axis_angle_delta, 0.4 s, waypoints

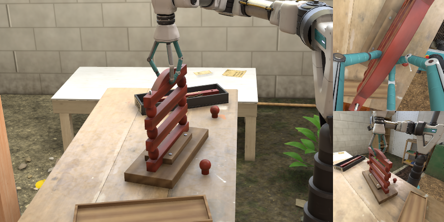R 514 -234 1010, 0 0 -100, -94 34 0, 17, tips 0 -21 198, 3 11 194, -5 11 195. Base. Camera 494 1457 1612, 2 -92 -39, -100 0 -4

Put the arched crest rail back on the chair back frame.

position: 0.1 0.0 0.0; rotation: -0.35 -0.77 -0.53 0.2; gripper: 2.0; thumb: 0.0 -0.3 0.0; index: 0.2 0.1 0.1; middle: -0.2 0.1 0.1
base: 0.0 0.0 0.0
